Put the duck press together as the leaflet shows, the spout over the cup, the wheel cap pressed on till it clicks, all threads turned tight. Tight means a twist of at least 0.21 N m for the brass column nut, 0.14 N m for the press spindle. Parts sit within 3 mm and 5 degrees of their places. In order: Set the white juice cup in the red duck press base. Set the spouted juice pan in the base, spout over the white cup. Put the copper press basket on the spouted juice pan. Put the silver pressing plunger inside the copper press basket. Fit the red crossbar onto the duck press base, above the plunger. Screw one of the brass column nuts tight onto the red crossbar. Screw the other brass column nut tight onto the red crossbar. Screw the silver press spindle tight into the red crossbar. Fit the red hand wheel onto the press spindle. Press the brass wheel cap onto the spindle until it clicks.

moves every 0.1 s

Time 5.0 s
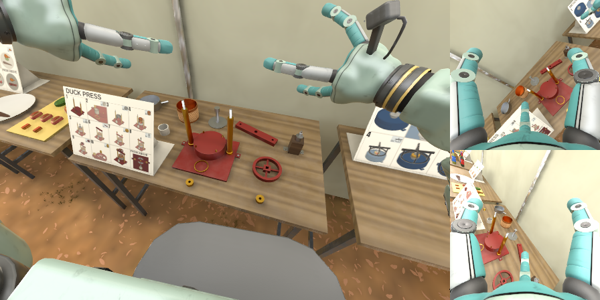C549 R535532336444507582583509555142t500418647i571541647m429541647e619575279 L460520335562529573574511433142t500582647i571459647m429459647e372549296 E510549

R500499498 L501499498
R500496498 L501496499
R500490499e499493500 L500490499e501493501
R501481499e499484500 L500481499e500484501
R501472499e500475500 L500472498e501475501
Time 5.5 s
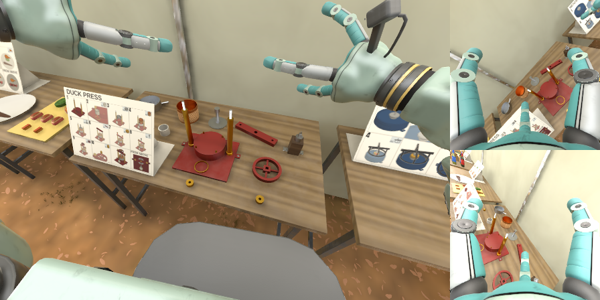C549 R535531336444507582583509555142t500418647i571541647m429541647e618575279 L460520335562529573574511433142t500582647i571459647m429459647e372549296 E510549

R501466498e500469502 L501466498e502470503
R500468498e500471502 L501468498e502471503
R501471498e499474501 L501471498e501473502
R500475499e499477500 L501474498e501476501
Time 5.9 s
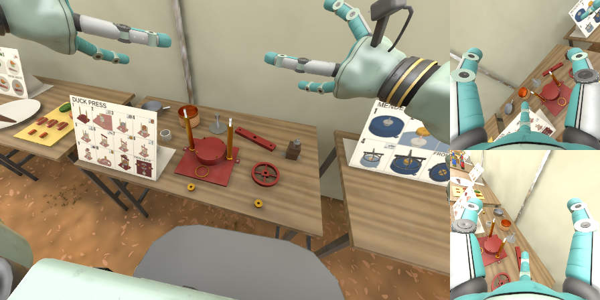C549 R535530336444507582583509555142t500418647i571541647m429541647e619573280 L460518335562529573574511433142t500582647i571459647m429459647e373548297 E510549

R500475498e499478499 L501475498e501477501
R500474498e500477499 L500474499e500476501
R501475498e500478498 L500476499e499477499
R501481498e500483496 L500480498e498481497
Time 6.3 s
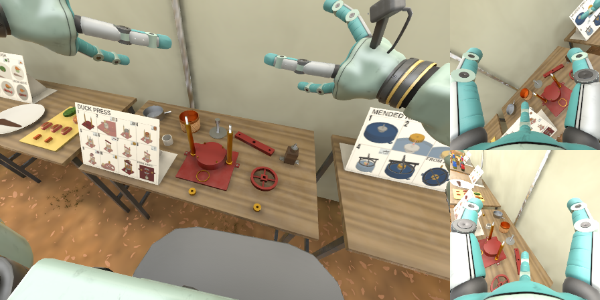C549 R535530336444507582583509556142t500418647i571541647m429541647e619574279 L460518335562529573574511433142t500582647i571459647m429459647e373548296 E510549

R501489499
L501495498
R500499499
hold
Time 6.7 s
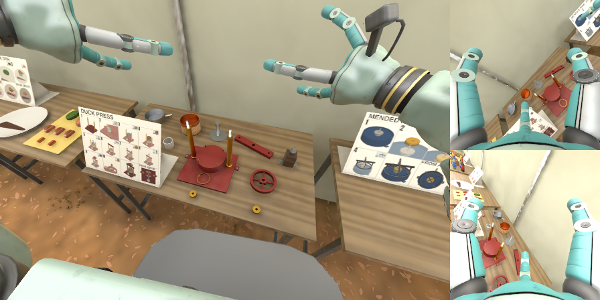C549 R536532336444507582583509555142t500418647i571541647m429541647e619576279 L460521335562529573574511433142t500582647i571459647m429459647e372550296 E510549

hold
hold
R501505500498500497500t500504500i497498500m503498500
R501514502495501493500t500512500i490494500m510494500
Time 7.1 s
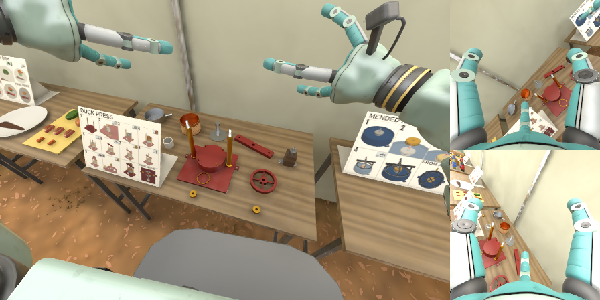C549 R535532336444508582583509555142t500419647i570540647m430540647e619575279 L460520335562529573574511433142t500582647i571459647m429459647e372549296 E510549

R501526506492502489500i490494500m510494500
R501534509489502485500t500510499i491495499m509495499
R501540512487502483500t500507499i491495499m509495499
R501542513486502481500t500505500i490495500m510495500
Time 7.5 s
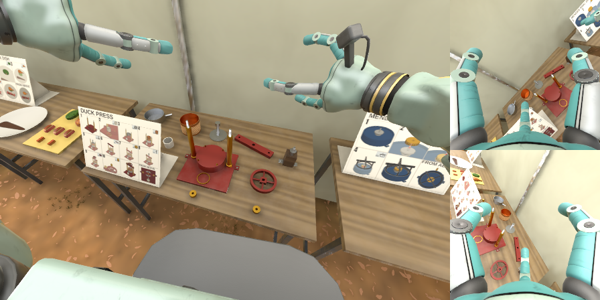C549 R536544339448526582585502553117t500433646i557533647m443533647e620571279 L460520335562529573574511433142t500582647i571459647m429459647e372549296 E510549

R501543513485502481500t500505500i489494500m511494500
R501543512485502481500t500506500i491495500m509495500
R501542512486501481500t500508500i496497500m504497500
R501540511487501482500t500508500i497498500m503498500
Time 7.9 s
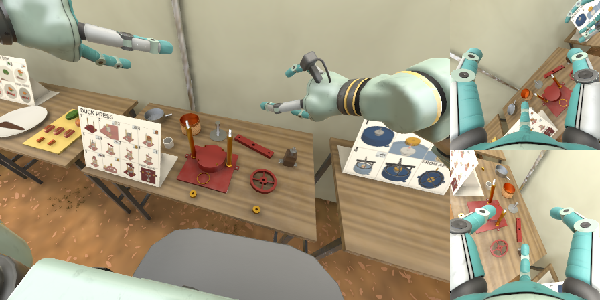C549 R536560344458550576585492552096t500440646i547527646m453527646e619565282 L460520335562529573574511433142t500582647i571459647m429459647e372549296 E510549

R501533510489501485500t500500501
R500524507491501489500t500504500i488493499m512493499
R500513503t500501500i499499500m501499500
R501505500498500497500t500505499i501501500m499501500
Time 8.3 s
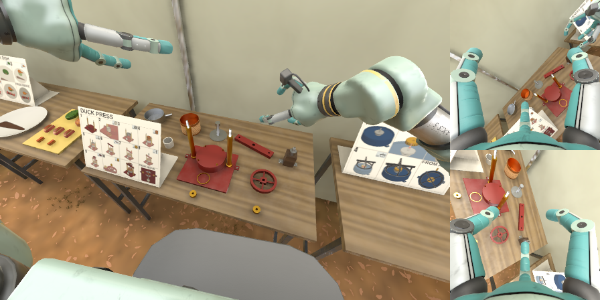C549 R537570347468564570584486552082t500445647i540523646m460523646e616562286 L460520335562529573574511433142t500582647i571459647m429459647e372549295 E510549

Rt500503500
hold
hold
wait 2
R500497498
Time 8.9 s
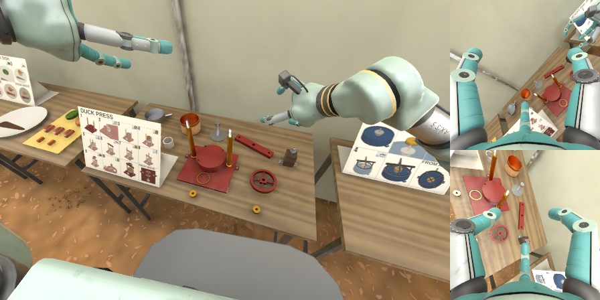C549 R537571347468565569584485552087t500448647i545526646m455526646e616561286 L460520335562529573574511433142t500582647i571459647m429459647e372549296 E510549

hold
hold
R501498498
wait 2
B501502503
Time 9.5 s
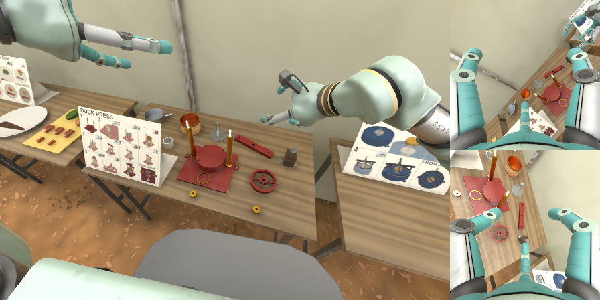C549 R537570347468565569584485552087t500448647i545526646m455526646e616561286 L460520335562529573574511433142t500582647i571459647m429459647e372549296 E510549

B505508511
B510518524
B514528537
B518537549
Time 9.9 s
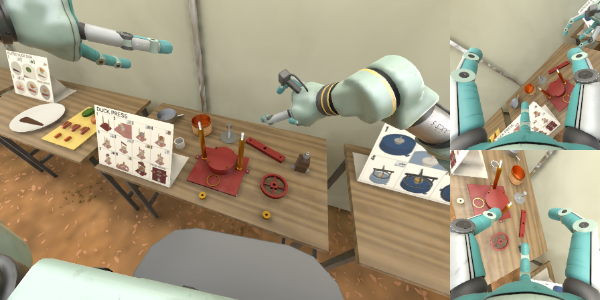C549 R536570348468564569584486552087t500448647i544526646m455526646e616561284 L459520336562530573574511433142t500582647i571459647m429459647e372550298 E510549

B522545560
B526552569
B528557576
B529561580
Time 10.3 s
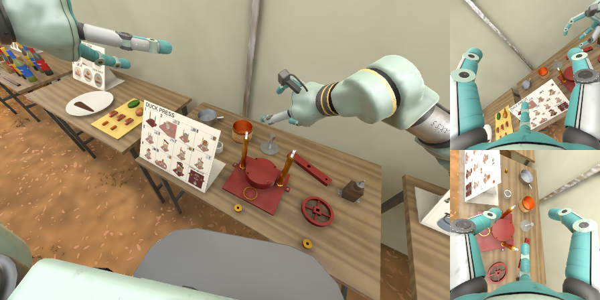C549 R536571347468565569584485553087t500448647i544526646m455526646e620561280 L460520335562530573574511433142t500582647i571459647m429459647e376550296 E510549

B529563583
B529563583
B528561581
B527558576
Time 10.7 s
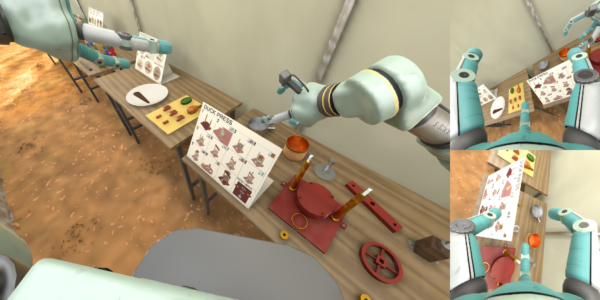C549 R537570346468565569584485552087t500448647i545526646m455526646e620561279 L460520334562530573574511433142t500582647i571459647m429459647e377549296 E510549

B525553570
B523546562
B519538552
B515529540
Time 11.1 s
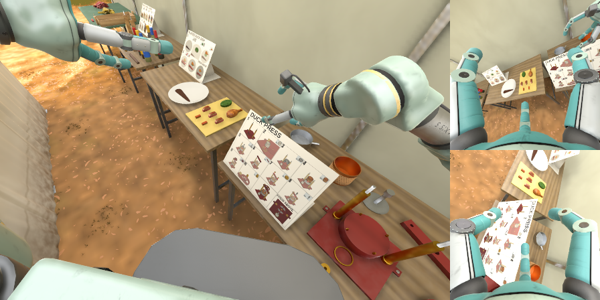C549 R537570346468565569584485552087t500448647i545526646m455526646e620561281 L460520334562529573574510433142t500582647i571459647m429459647e376549295 E510549

B510520527
B506510514
hold
hold
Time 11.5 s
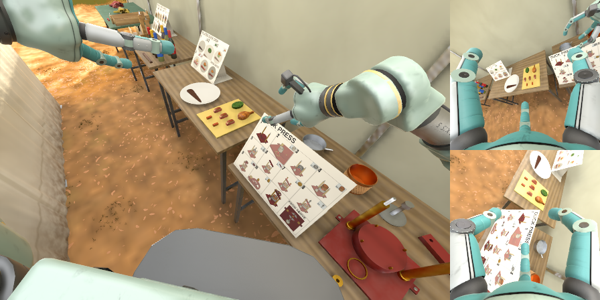C549 R538570346468565569584485552087t500448647i545526646m455526646e618561285 L461520334562529573574511433142t500582647i571459647m429459647e374549296 E510549

hold
hold
hold
hold
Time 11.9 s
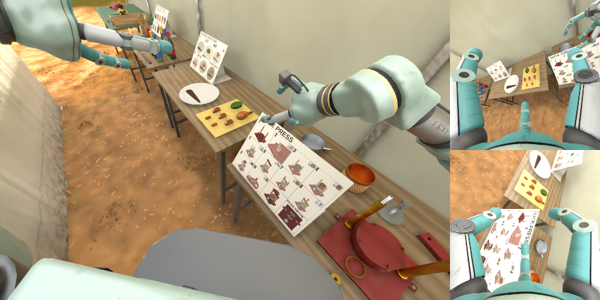C549 R537570347468565569584485552087t500448647i544526646m455526646e616561286 L460520335562530573574511433142t500582647i571459647m429459647e372549296 E510549

hold
hold
hold
R510507498497499498500
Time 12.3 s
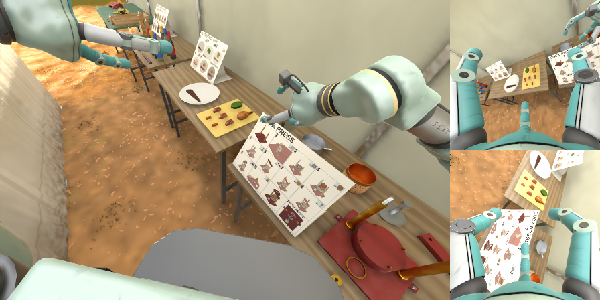C549 R537570347468565569584485552087t500448647i545526646m455526646e616561286 L460520335562529573574511433142t500582647i571459647m429459647e372549296 E510549

R518517500494498495500
R530528501490498491500
R541533502489498487500
R552531502491498484500
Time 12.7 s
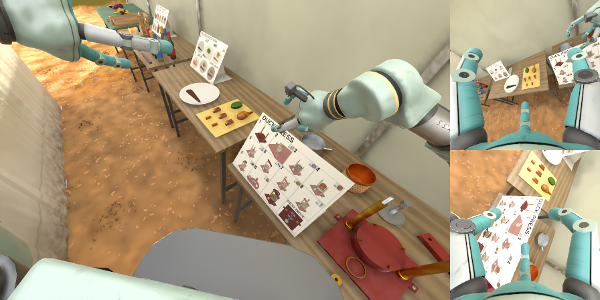C549 R547580348474575561581482556087t500448647i545526646m455526646e620561282 L460520335562529573574511433142t500582647i571459647m429459647e372549296 E510549

R560526502493498481500
R565517501497499479500
R567509501501500478500
R568503501504501477500
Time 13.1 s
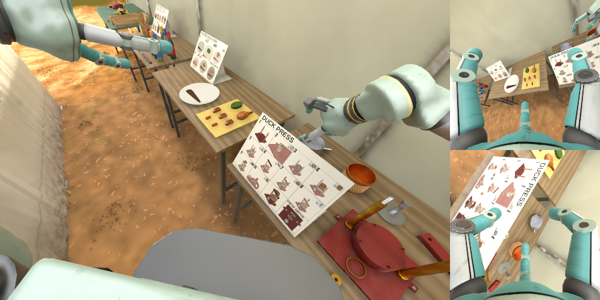C549 R570587348493581558573465558087t500448647i545526646m455526646e627557274 L460520335562529573574511433142t500582647i571459647m429459647e372549296 E510549

R568501501505501477500e517491475
R567503501504501477500 L500499499
R566508502502501479500
R561519502498500482500
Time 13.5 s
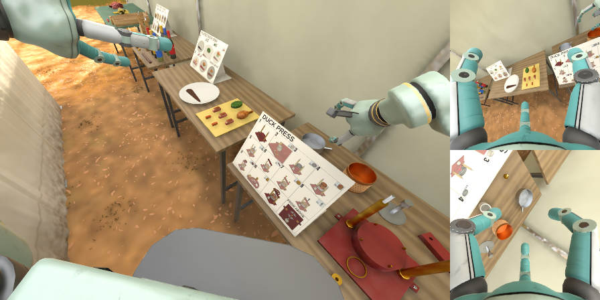C549 R593587349514578561562445556087t500448647i545526646m455526646e633553264 L460519335562530573574511433142t500582647i571459647m429459647e372549296 E510549

R554531502493500486500
R540547501487500493500
R527557502483500499500
R514564502480500504500
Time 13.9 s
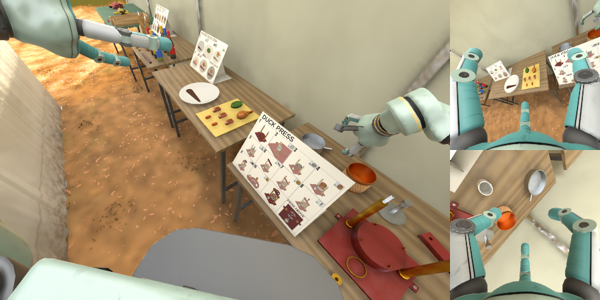C549 R607604350520585549557449564087t500448647i545526646m455526646e634556262 L460519335562529573574511433142t500582647i571459647m429459647e372549296 E510549

R505566502479500507500
R501567501478500509500
R500567500479500509500
R500568500479500509500
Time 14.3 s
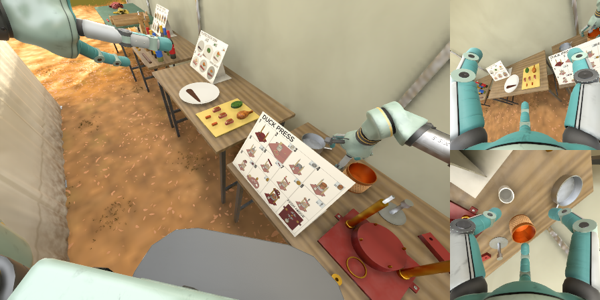C549 R608628350511596525561474574087t500448647i545526646m455526646e629563269 L460519335562530573574511433142t500582647i571459647m429459647e372549296 E510549

R500567500479500509500
R500565500481500509500
R500559500484500507500
R501548500489500504500
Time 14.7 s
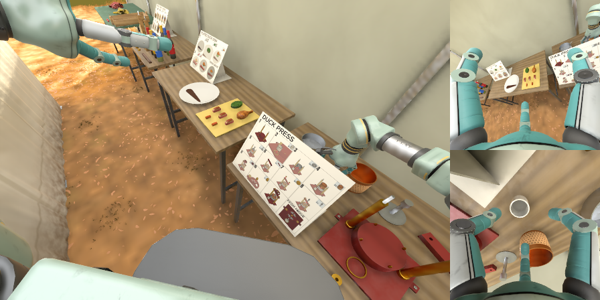C549 R607651350501600503563497578087t500448647i545526646m455526646e619572279 L460519335562530573574511433142t500582647i571459647m429459647e372549296 E510549

R501534499
R501519499
R500507498
hold
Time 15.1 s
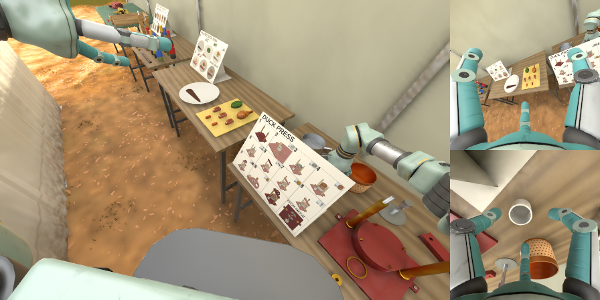C549 R608658350500600500563500578087t500448647i545526646m455526646e614577282 L460519335562529573574511433142t500582647i571459647m429459647e372549296 E510549

hold
hold
hold
R500499499500500501500
hold
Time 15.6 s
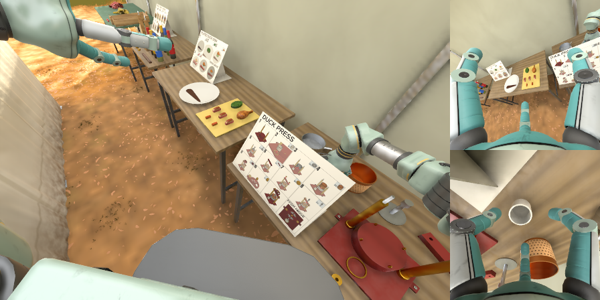C549 R608658350500600500563500578087t500448647i545526646m455526646e614577282 L460519335562529573574511433142t500582647i571459647m429459647e372549296 E510549

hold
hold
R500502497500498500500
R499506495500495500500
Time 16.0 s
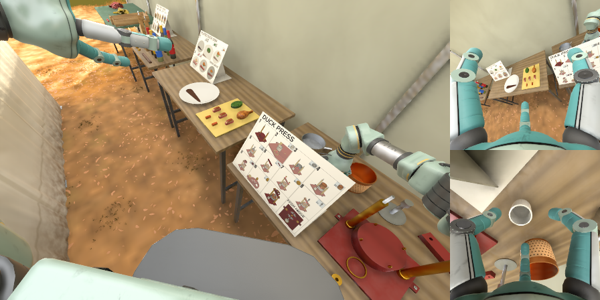C549 R608658349500600500562500579087t500448647i545526646m455526646e614577282 L460519335562529573574511433142t500582647i571459647m429459647e372549296 E510549

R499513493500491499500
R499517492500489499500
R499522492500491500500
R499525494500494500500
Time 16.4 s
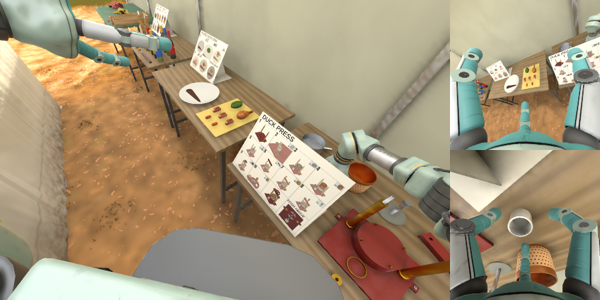C549 R607665347500600500553500585087t500448647i545526646m455526646e614580282 L460519335562529573574511433142t500582647i571459647m429459647e372549296 E510549

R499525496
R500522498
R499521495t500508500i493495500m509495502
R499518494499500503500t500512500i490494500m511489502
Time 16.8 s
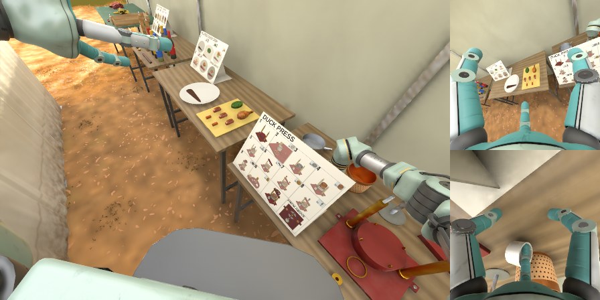C549 R607672347502600499551500586081t500452647i542524646m458526646e611584283 L460519335562529573574511433142t500582647i571459647m429459647e373549296 E510549

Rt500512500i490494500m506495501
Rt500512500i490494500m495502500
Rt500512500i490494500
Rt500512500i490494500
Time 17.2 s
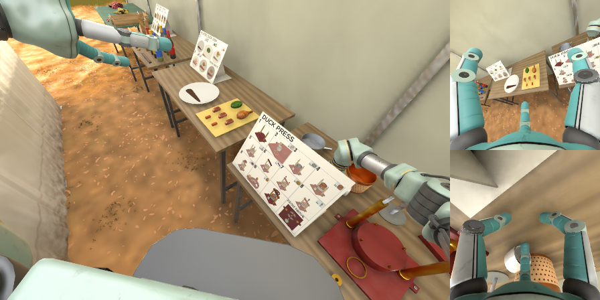C549 R607672347500600500551500586062t500467647i530517647m457525647e611584282 L460519335562529573574511433142t500582647i571459647m429459647e372549296 E510549

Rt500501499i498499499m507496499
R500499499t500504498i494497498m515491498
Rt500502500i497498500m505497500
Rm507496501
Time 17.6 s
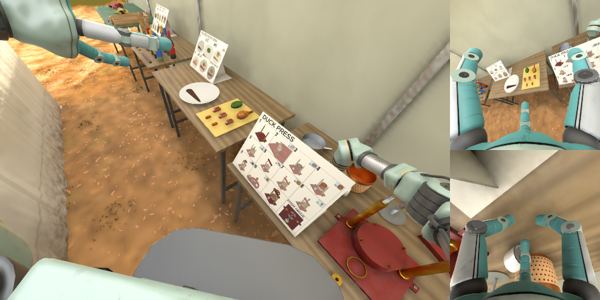C549 R607672347500600500551500586048t500472646i524514646m465520646e611584282 L460519335562529573574511433142t500582647i571459647m429459647e372549296 E510549

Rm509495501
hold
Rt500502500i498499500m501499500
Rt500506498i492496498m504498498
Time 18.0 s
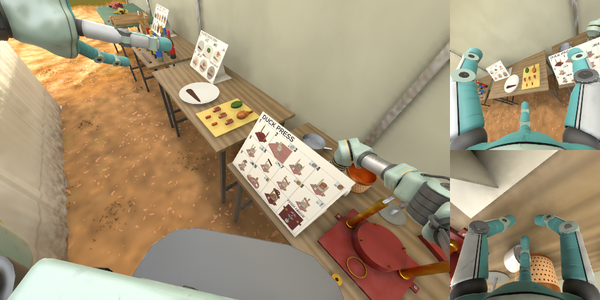C549 R607672347500600500551500586040t500474646i523513646m472516647e611584282 L460519335562529573574511433142t500582647i571459647m429459647e372549296 E510549

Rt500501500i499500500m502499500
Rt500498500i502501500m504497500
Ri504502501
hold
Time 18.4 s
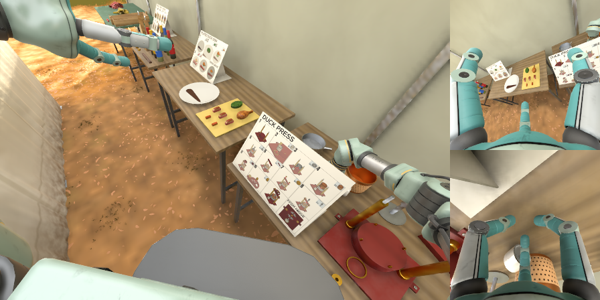C549 R607672347500600500551500586038t500473646i523513646m476513646e611584282 L460519335562529573574511433142t500582647i571459647m429459647e372549296 E510549

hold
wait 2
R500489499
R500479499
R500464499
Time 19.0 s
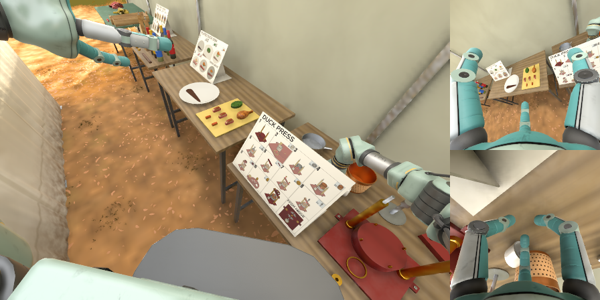C549 R607668347500600500551500586038t500473646i523513646m476513646e612583282 L460519335562530573574511433142t500582647i571459647m429459647e372549296 E510549

R500456497t500495500i505503500m496503500
R503454493498503498500t500487500i512507500m489507500
R506460487496505496500t500480500i518510500m483510500
R510474479494509492500
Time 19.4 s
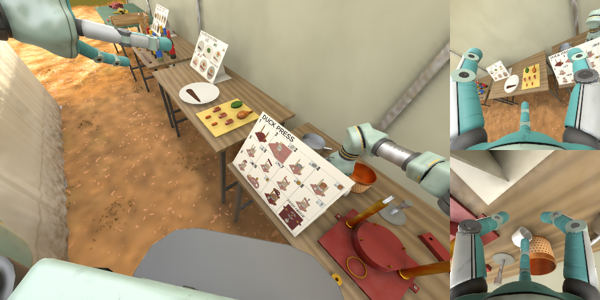C549 R608654345503600498554500584067t500457646i536520647m465520647e618574280 L460519335562529573574511433142t500582647i571459647m429459647e372549296 E510549

R514488473492511489500t500491500
R515499469491513487500
R516502467491514487500m498501500
R515502468493513487500
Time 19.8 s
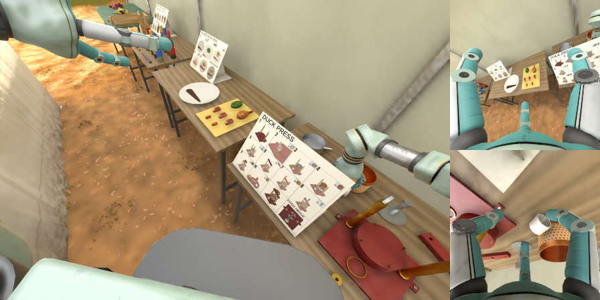C549 R614653334516598486566500575079t500452646i541524646m459524647e620571278 L460519335562530573574511433142t500582647i571459647m429459647e372549296 E510549

R514501471494512488500
R512501477495509490500
R509501482496507492500
R505500489
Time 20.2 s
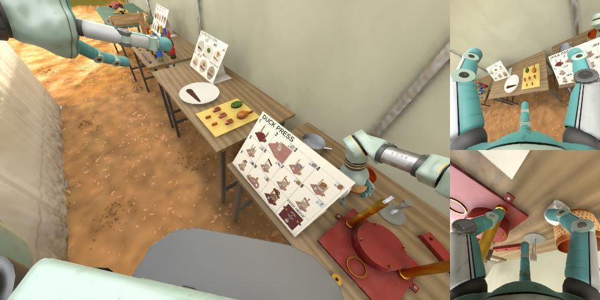C549 R618654327526594479574495567080t500452646i542524646m459524647e622570277 L460519335562529573574511433142t500582647i571459647m429459647e372549296 E510549

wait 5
R499499499
hold
hold
B502501500
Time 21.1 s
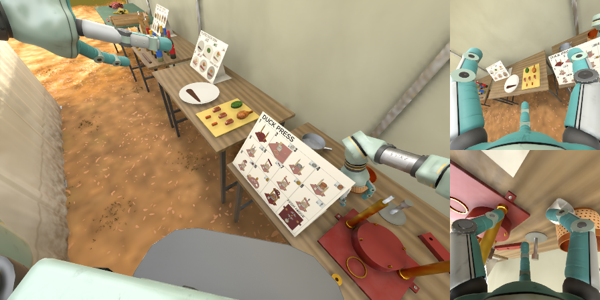C549 R618654326526594478574495567080t500452646i542524646m459524647e622570277 L460519335562529573574511433142t500582647i571459647m429459647e372549296 E510549

B509504500
B520508499
B531512498
B540516498
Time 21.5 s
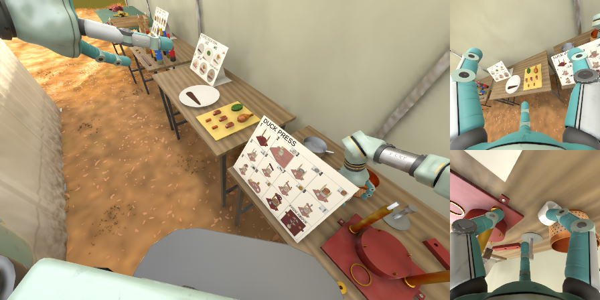C549 R618654328526594479574495567080t500452646i542524646m459524647e621570278 L460519336562529573574511433142t500582647i571459647m429459647e372549297 E510549

B546519498
B550520498
B551521497
B550520498
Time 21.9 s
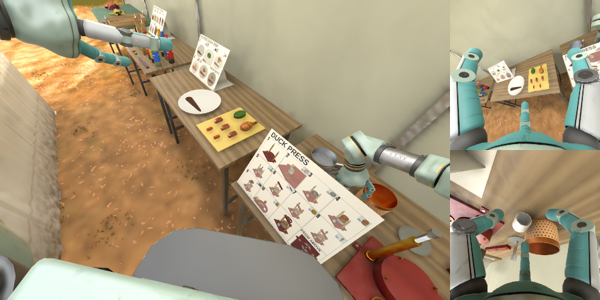C549 R618654326526594478574495567080t500452646i542524646m459524647e622570274 L460519335562530573574511433142t500582647i571459647m429459647e373549292 E510549

B546519498
R500498497 B540516498
B532513498
B523509499
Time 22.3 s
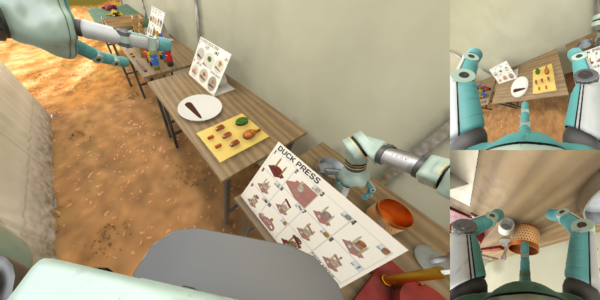C549 R618654325526594478574495567080t500452646i542524646m459524647e623569274 L460519334562530573574511433142t500582647i571459647m429459647e373548293 E510549

R501498497500500500500 B512504500
hold
hold
hold
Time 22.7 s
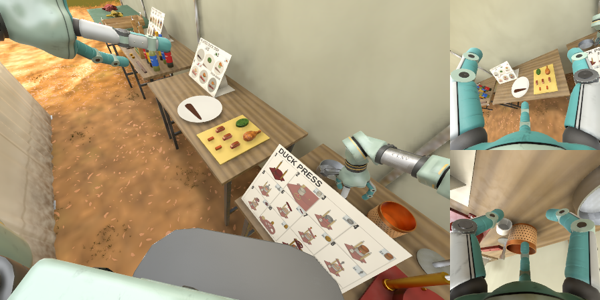C549 R618654325526594478574495567080t500452646i542524646m459524647e622569277 L460519334562529573574511433142t500582647i571459647m429459647e372548296 E510549

hold
hold
hold
hold
